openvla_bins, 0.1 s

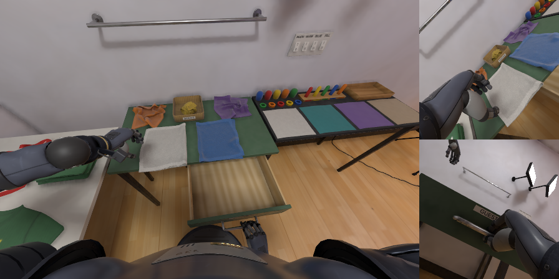R 156 396 650, -33 -33 88, -8 -92 -38, 0, tips 17 43 124, 21 51 125, 6 43 122, -12 45 120, -27 55 108. L -281 33 538, 3 47 88, -17 87 -46, 45, tips 15 -17 124, 21 -76 125, 4 -77 125, -12 -76 121, -28 -79 109. Base. Head 0 52. Camera 1457, 0 -62 -79

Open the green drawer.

128 130 127 128 128 128 0 128 128 128 128 128 128 128 128 128 128 128 128 128 128 128 128 128 128 128 128 128 119 128 128 128 128 128 128 128 128 128 128 128 128 128 128 128 128 128 128 128 128
